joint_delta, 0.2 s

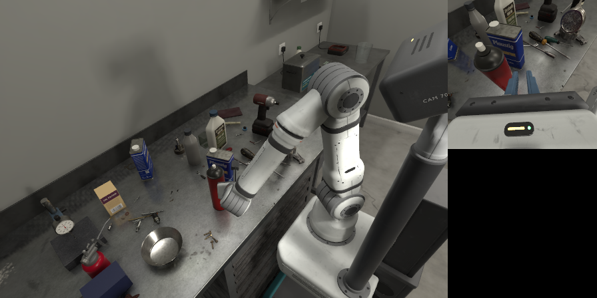R joints -55 8 137 -60 68 -37, 379 147 178, 57 -59 -58, -72 -69 -1, 17. Torso joints 526. Base. Camera -51 585 853, 56 -53 -64, -74 -66 -10

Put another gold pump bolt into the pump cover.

R436542519440402518500 B500500500
